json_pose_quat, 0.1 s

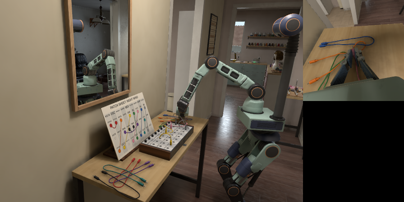R 509 -196 831, -4 -77 -64, -100 5 0, 11. Base. Camera 622 1502 1450, 8 -96 -28, -99 -9 3
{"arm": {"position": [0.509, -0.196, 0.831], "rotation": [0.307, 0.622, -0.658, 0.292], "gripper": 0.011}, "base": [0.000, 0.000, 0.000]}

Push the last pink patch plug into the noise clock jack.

{"arm": {"position": [0.512, -0.189, 0.862], "rotation": [0.293, 0.621, -0.674, 0.273], "gripper": 0.000}}
